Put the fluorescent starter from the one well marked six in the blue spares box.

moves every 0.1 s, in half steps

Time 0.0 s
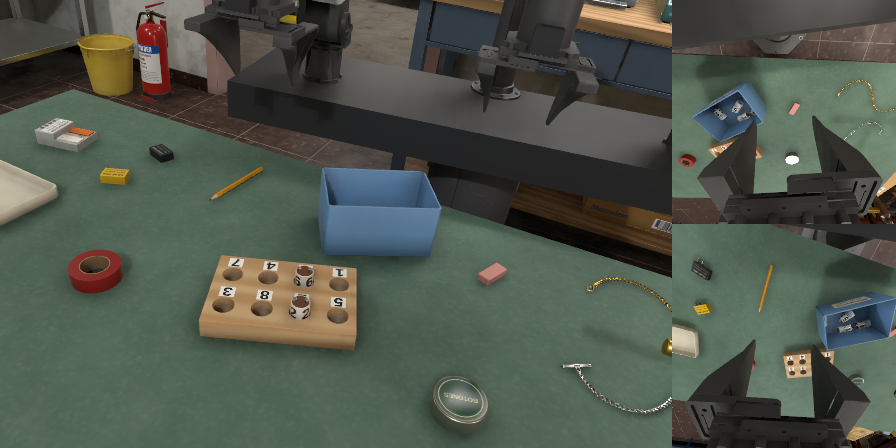C535 R485564414501600502596500472075 L567564401501600500596499471075

R500500500500500500467
R502502496
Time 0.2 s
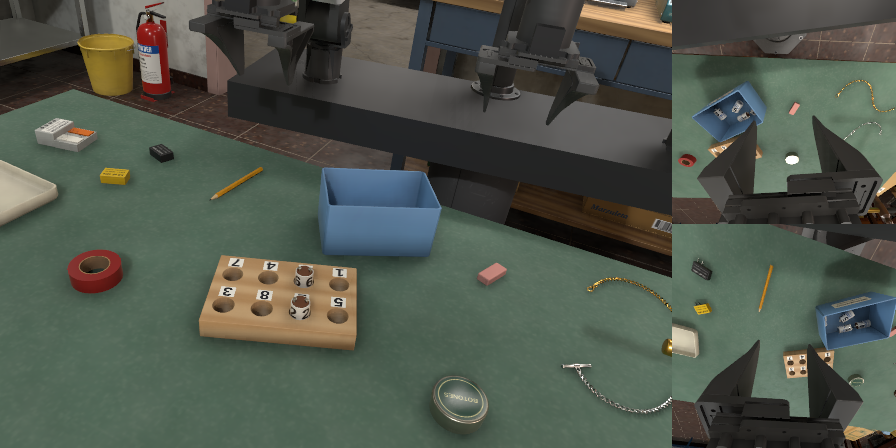C535 R485564414501600502596500472052 L567564401501600500596499471075

R505504489
R507508475497498500500
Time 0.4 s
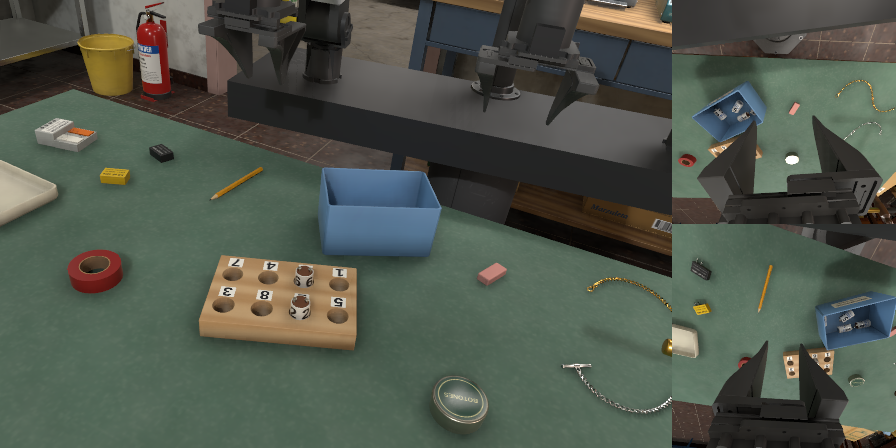C535 R485565413501600502596499472042 L567564401501600500596499471075

R514514458494494502500
R520522437490492502500
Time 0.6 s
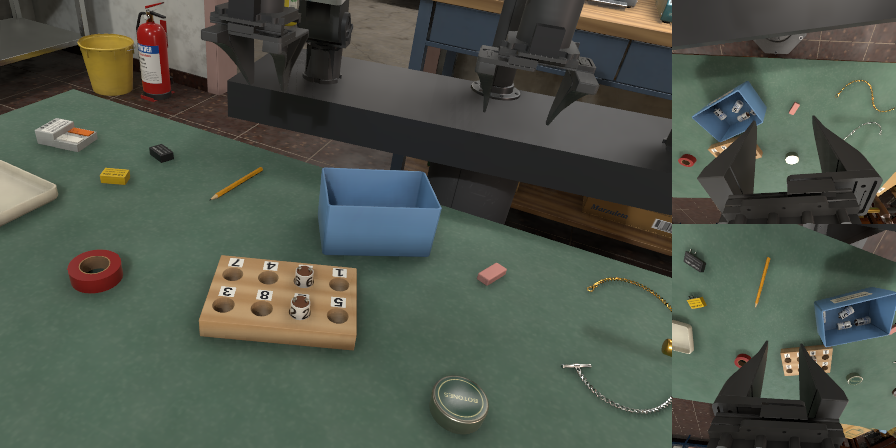C535 R487566409501600500597499474042 L567564401501600500596499471075

R527528420487490502500
R531536405484488502500
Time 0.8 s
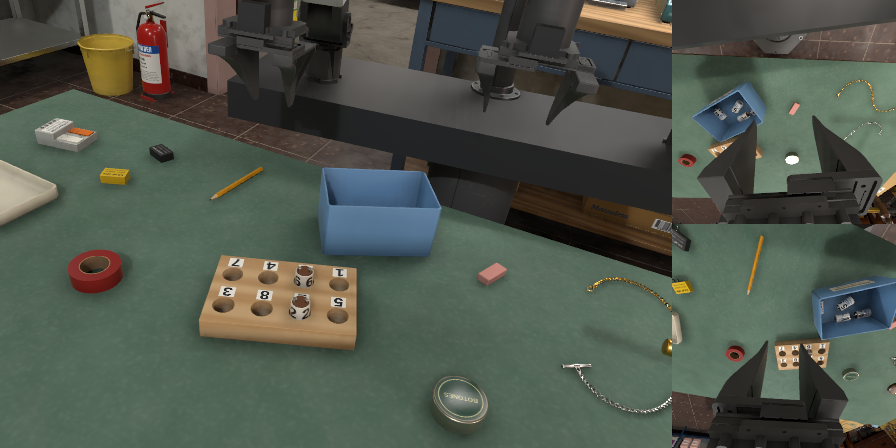C535 R489569401500600496597499477042 L567564401501600500596499471075

R537540396482484503500
R540544394481482501500
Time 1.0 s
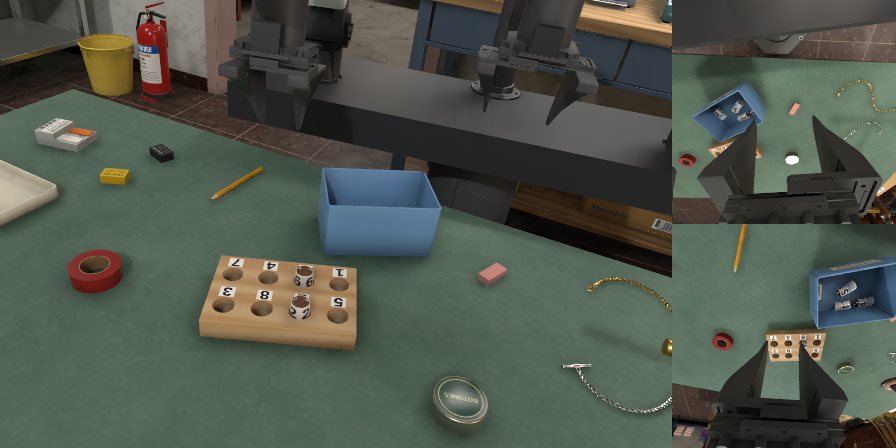C535 R492573392500599490599499483042 L567564401501600500596499471075

R542548390481482501500
R540554394481484501500
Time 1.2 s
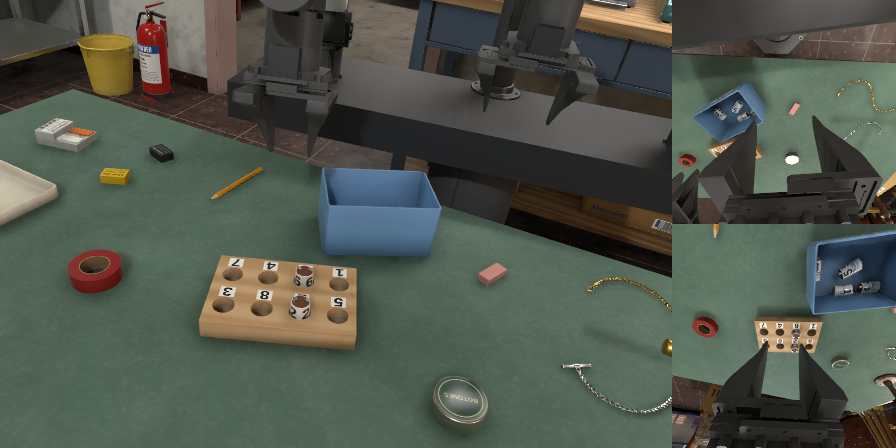C535 R496577381500599484599498489042 L567564401501600500596499471075

R539560399482484503500
R533564415484486502500
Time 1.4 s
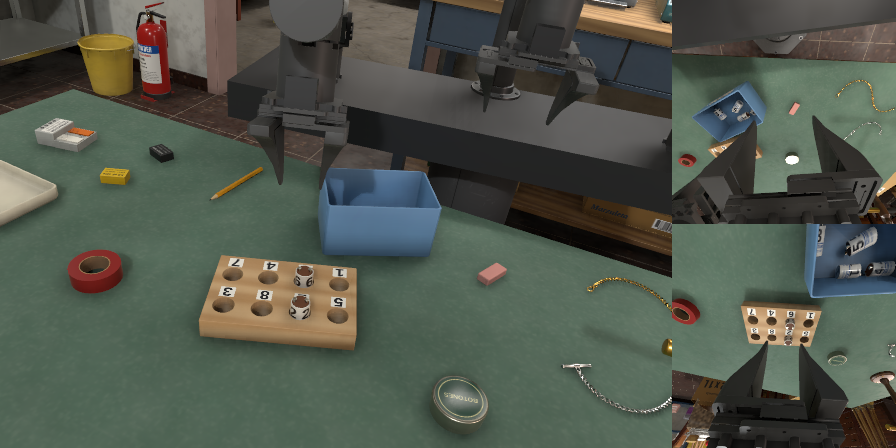C535 R499583373500598478600498494042 L567564401501600500596499471075

R528564432487488502500
R517560454491492501500
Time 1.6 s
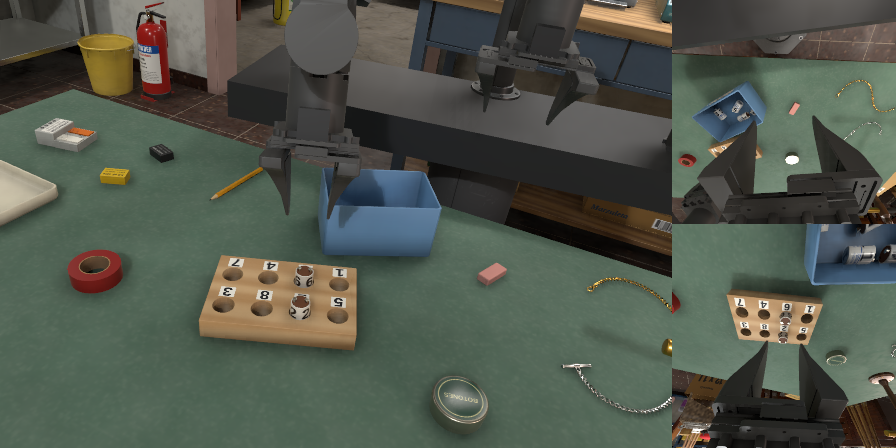C535 R501588367501597475600499497042 L567564401501600500596499471075

R509552471
R504538485
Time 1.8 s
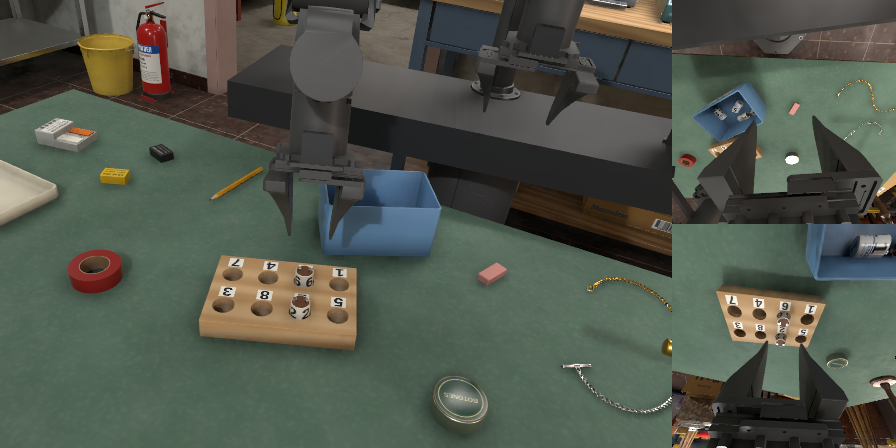C535 R502593365501596474600499498042 L567564401501600500596499471075

R500526493
hold
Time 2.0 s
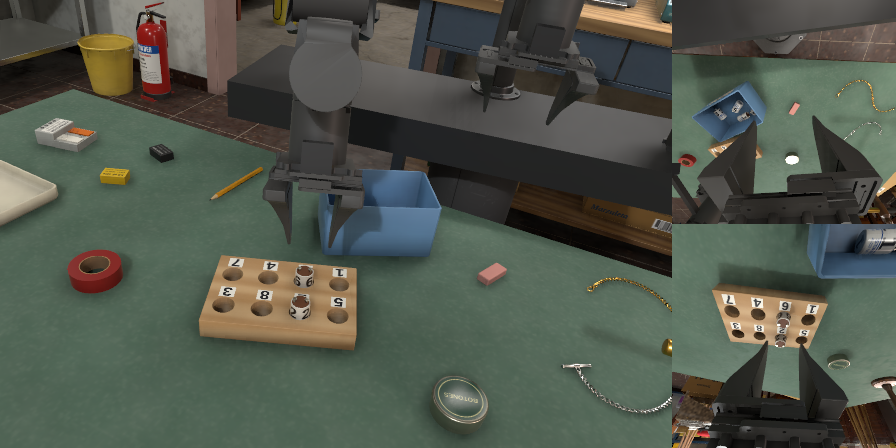C535 R502594364501596473600499498042 L567564401501600500596499471075

hold
hold
R501512504
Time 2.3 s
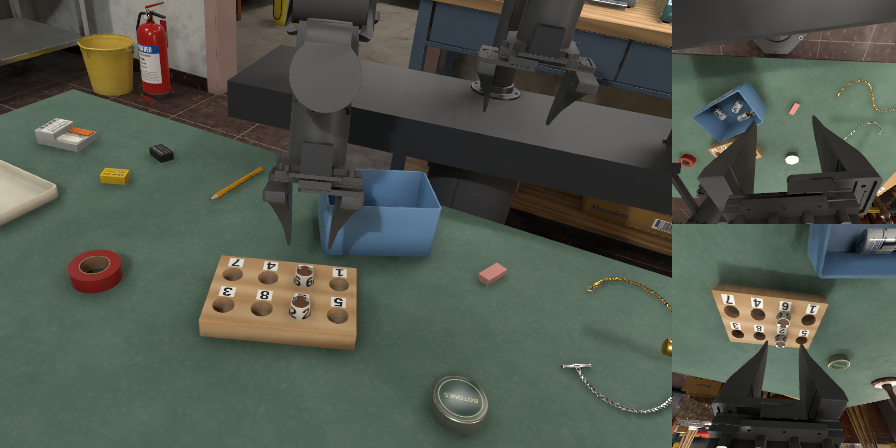C535 R502594364501596473600499498042 L567564401501600500596499471075

R498516504
R496522505
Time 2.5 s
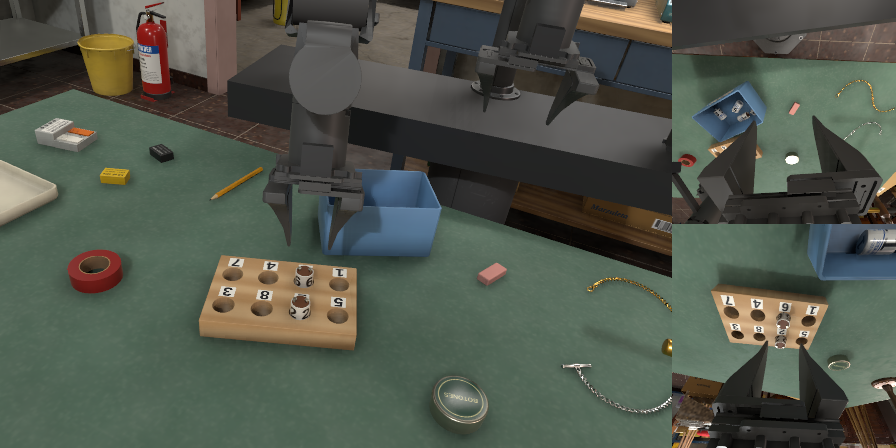C535 R502595364501596473600499498042 L567564401501600500596499471075

R496528505
R496536505
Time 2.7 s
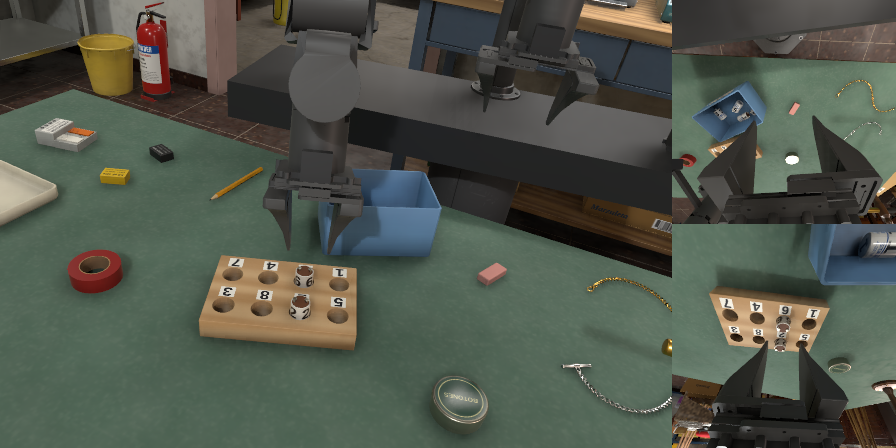C535 R501597365501596473600499498042 L567564401501600500596499471075

R497542502
R498544501
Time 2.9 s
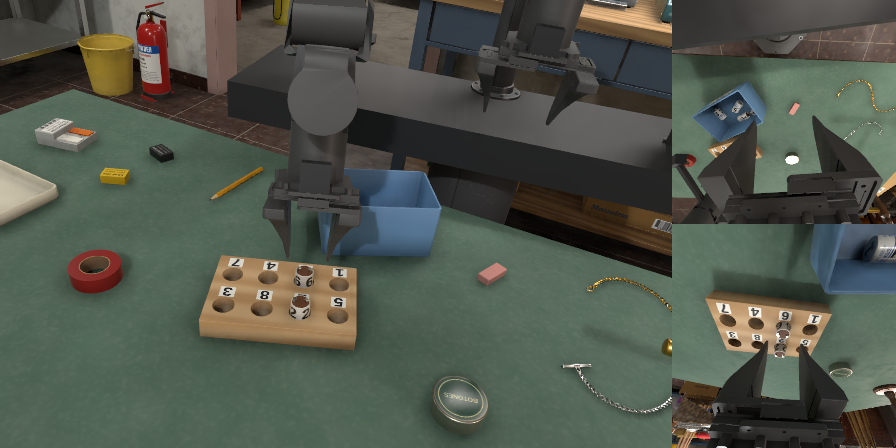C535 R501600365501596473600499498042 L567564401501600500596499471075

R497542502
R495536503
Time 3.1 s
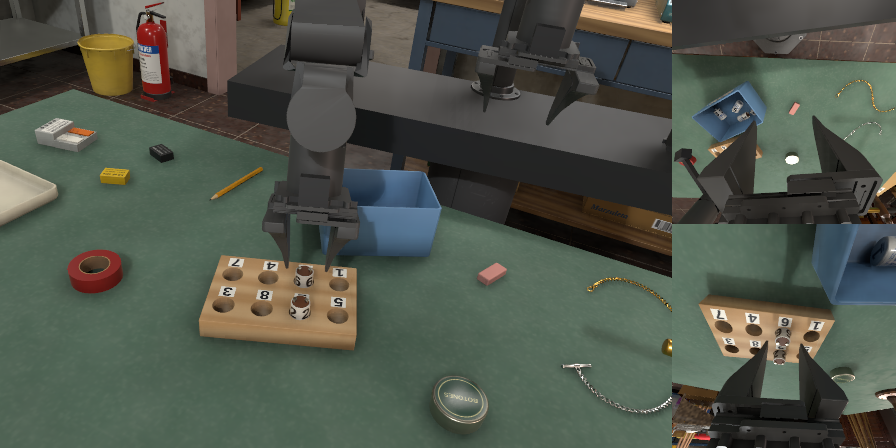C535 R501604365501596473600499498042 L567564401501600500596499471075

R498528501
R498520501
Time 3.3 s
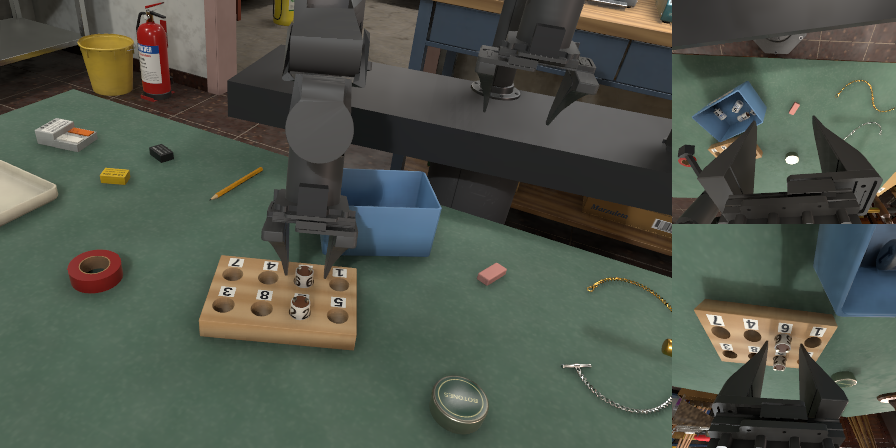C535 R501606365501596473600499498042 L567564401501600500596499471075

R497514502
hold
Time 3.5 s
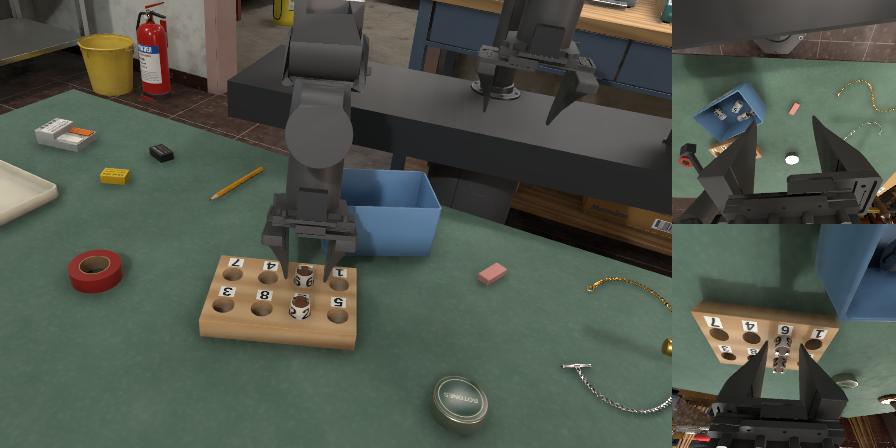C535 R501607365501596473600499498042 L567564401501600500596499471075

R500508503
hold
hold
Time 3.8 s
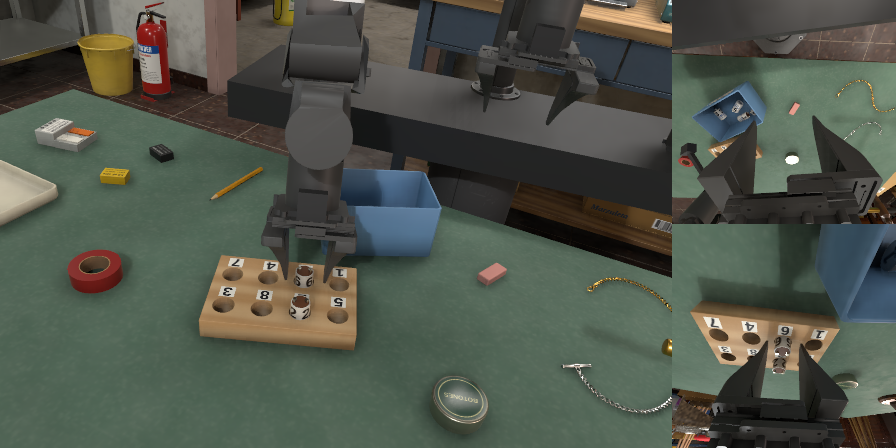C535 R501607364501596473600499498042 L567564401501600500596499471075

R496506505500498500460
R498508504500498500460
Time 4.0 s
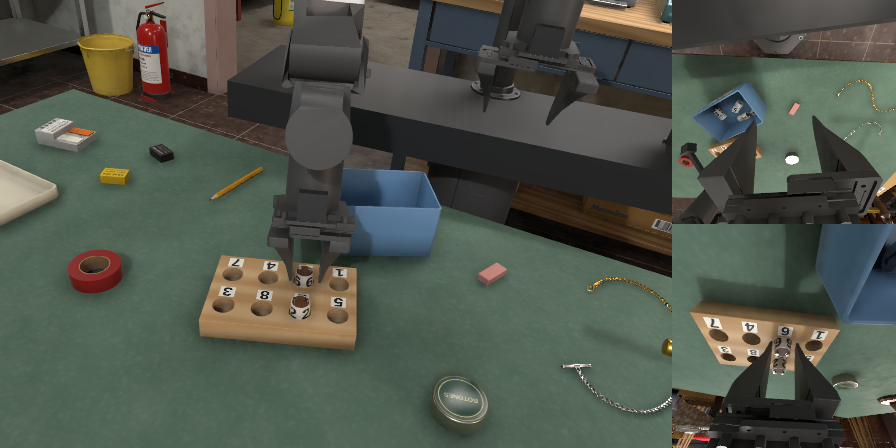C535 R501607364501596472600498499021 L567564401501600500596499471075

R498506504503500500469
hold
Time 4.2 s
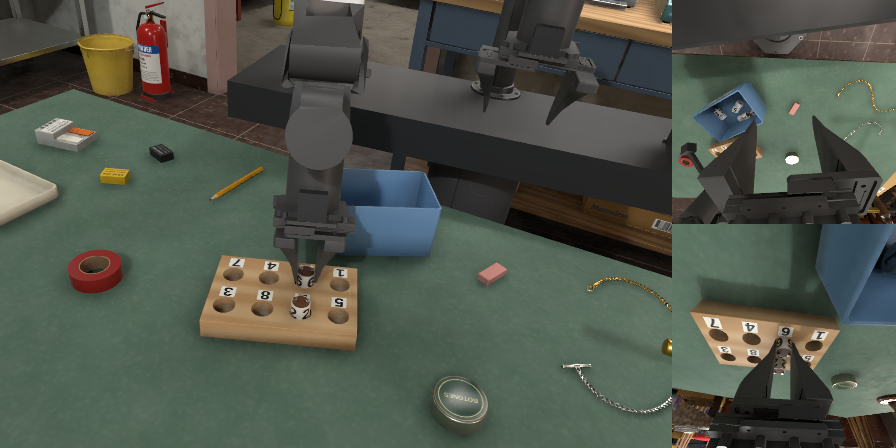C535 R501607365501596473600499499020 L567564401501600500596499471075

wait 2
R498502501
R498498501
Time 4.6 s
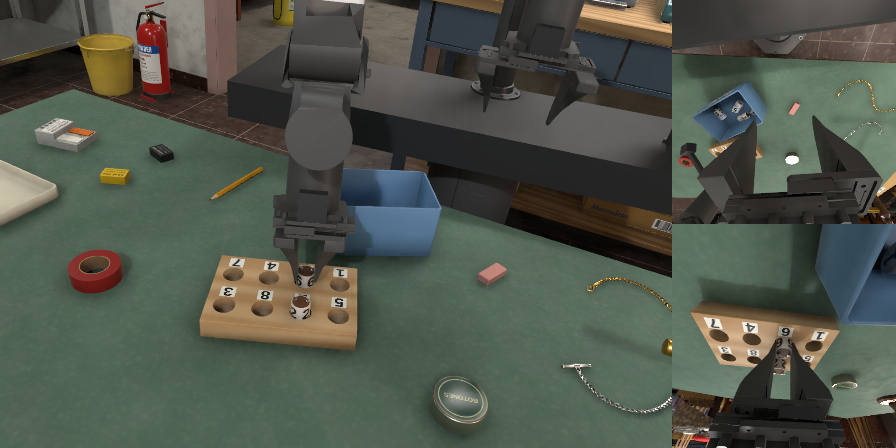C535 R502607365501596473600499499020 L567564401501600500596499471075

R496488498
R498476497
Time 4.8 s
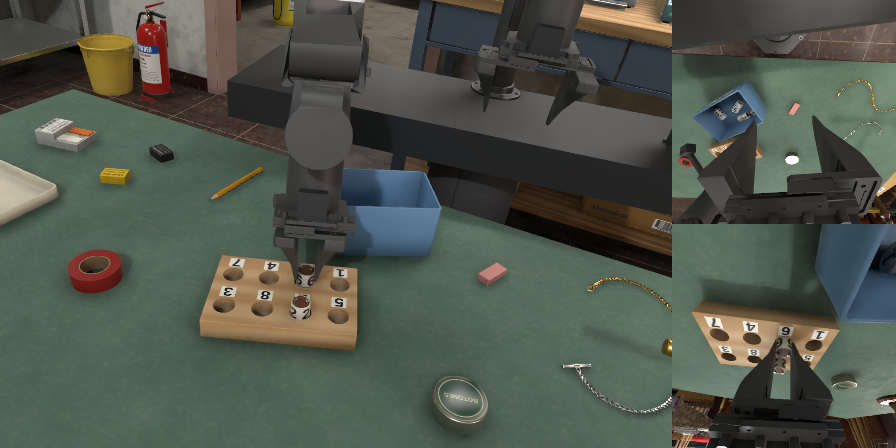C535 R502606365501596473600499499020 L567564401501600500596499471075

R497454495
R496432498
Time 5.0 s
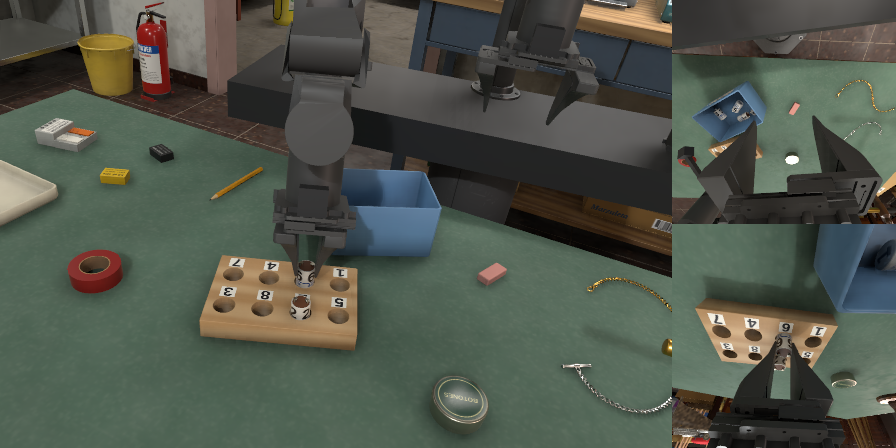C535 R502604364501597474600499499020 L567564401501600500596499471075

R500408500500498500500
R506398508501496502500
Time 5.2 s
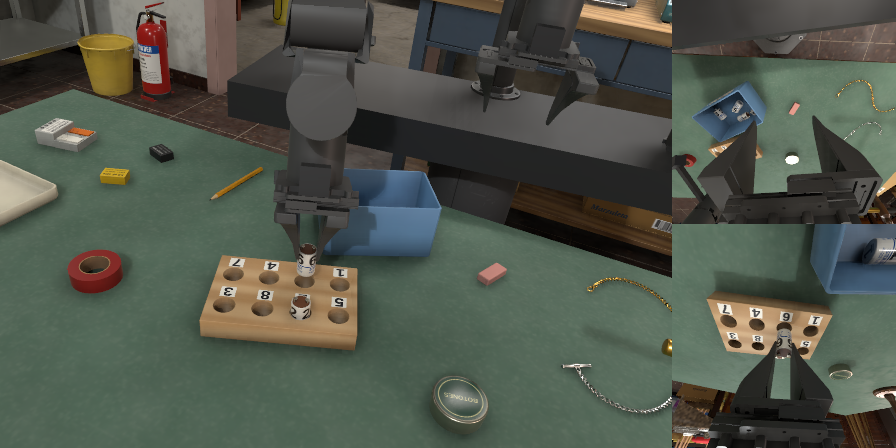C535 R502597365501597475600499500020 L567564401501600500596499471075

R513404532503496500500
R529420565507494500500
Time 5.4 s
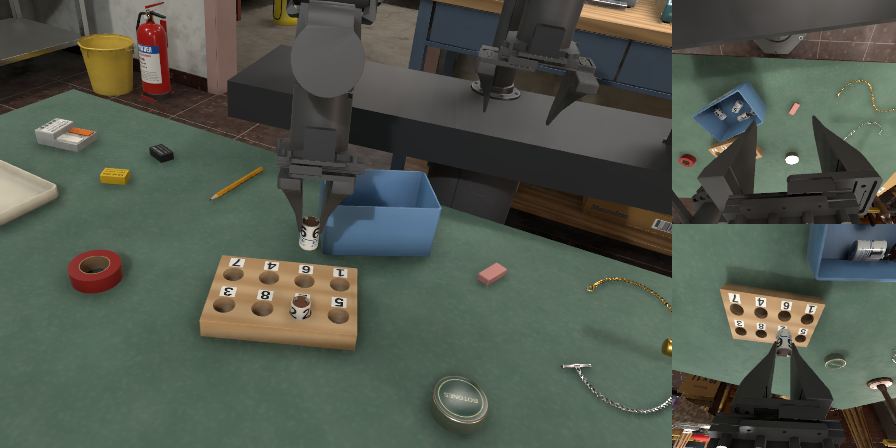C535 R502588367501597476600499501020 L567564401501600500596499471075

R540448589508494501500
R548472603510492500500
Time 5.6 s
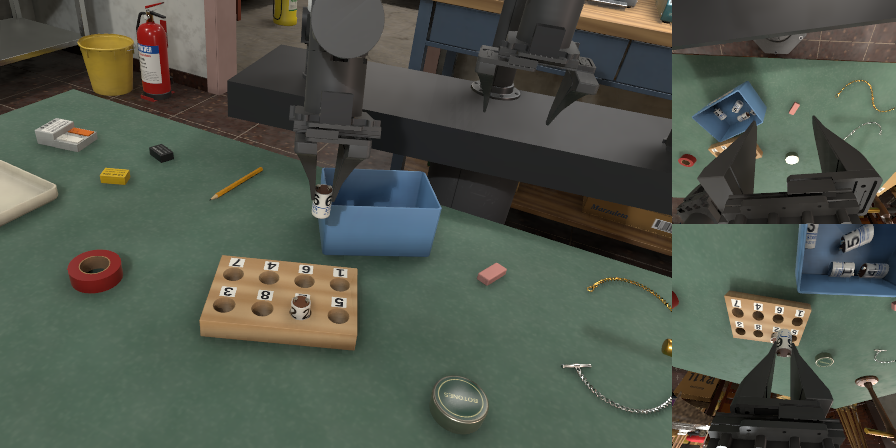C535 R506582374501598478600499503020 L567564401501600500596499471075

R548490610510494500500
R547494609510494500500
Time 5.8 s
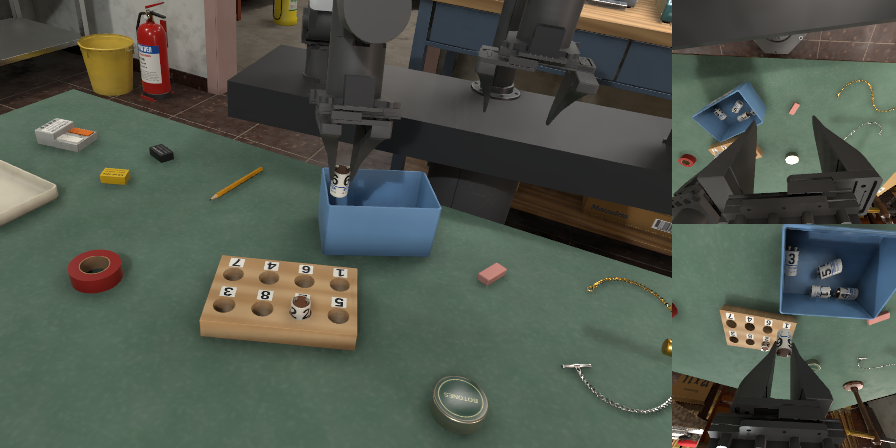C535 R511581384502598481600499505020 L567564401501600500596499471075

R543500599508496501500
R537504584507496500500
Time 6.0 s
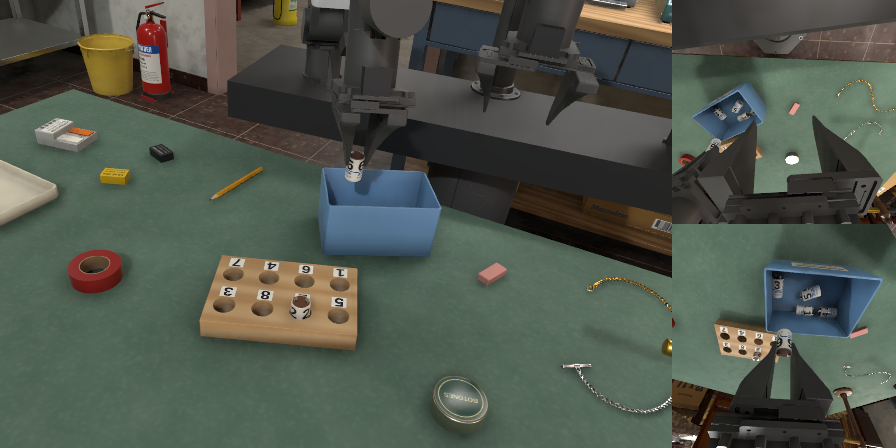C535 R515581393502599484600499507020 L567564401501600500596499471075

R526512565506498501500
R517518545
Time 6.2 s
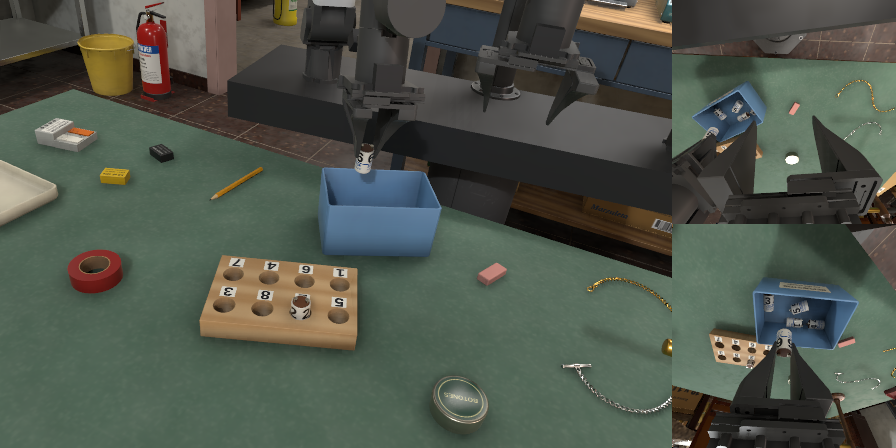C535 R518582400503599486600499508020 L567564401501600500596499471075

R510516525
R505510511
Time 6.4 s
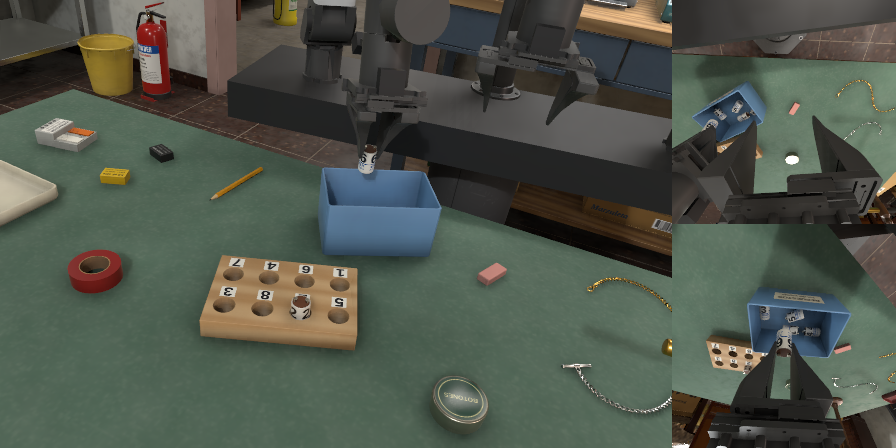C535 R519584403502599487600499508020 L567564401501600500596499471075

R502504503
hold
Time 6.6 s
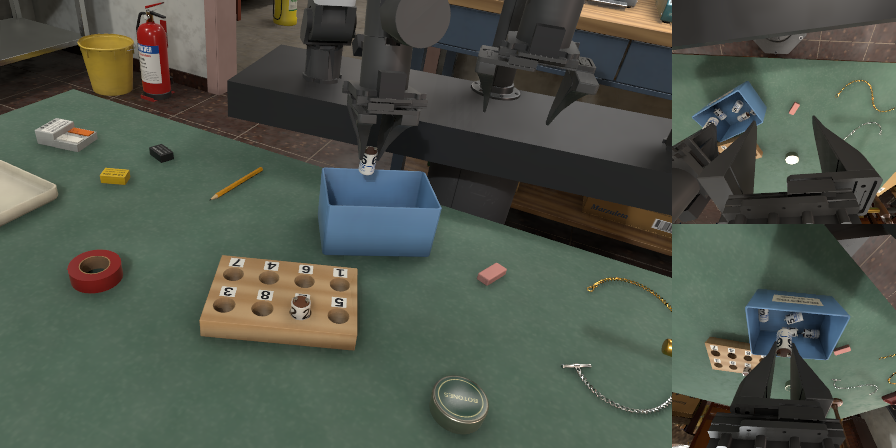C535 R519585403502599487600499508020 L567564401501600500596499471075

hold
hold
R497502500
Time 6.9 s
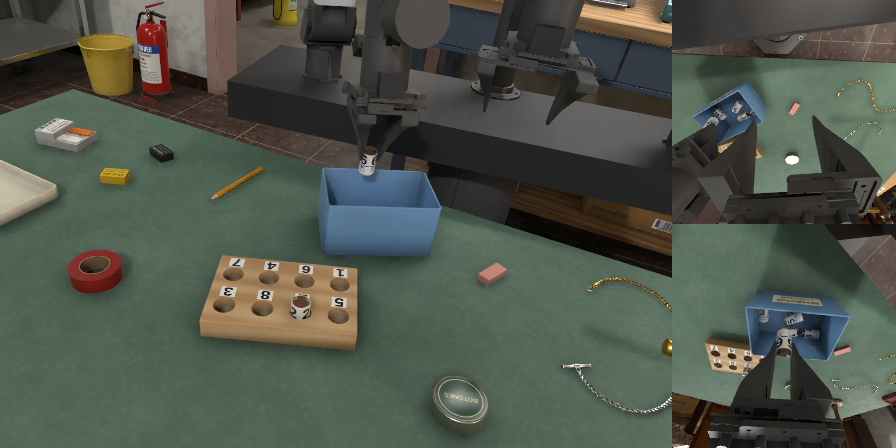C535 R519585403502599487600499508020 L567564401501600500596499471075

R497510500
R496522501
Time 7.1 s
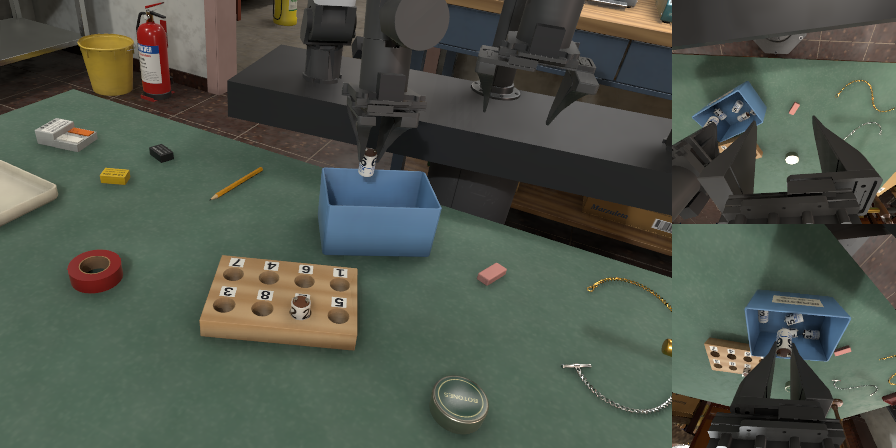C535 R519586403502599486600499508020 L567564401501600500596499471075

R493534500
R490550502
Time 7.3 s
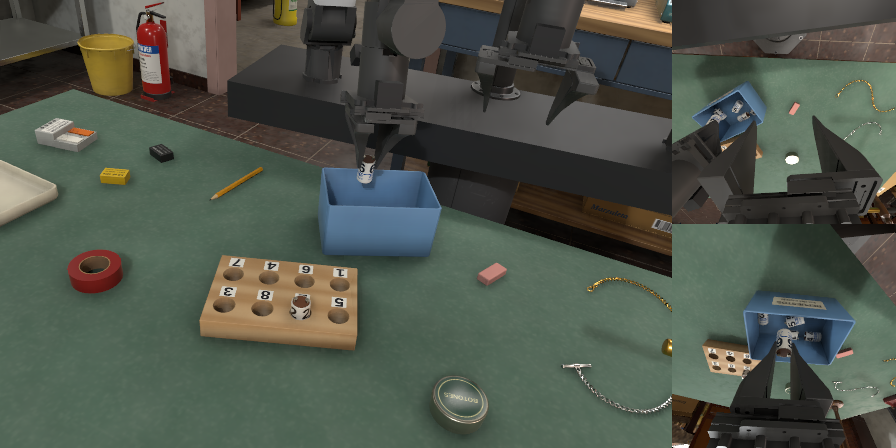C535 R518589403503599486600499508020 L567564401501600500596499471075

R488562501498500501500
R490568502
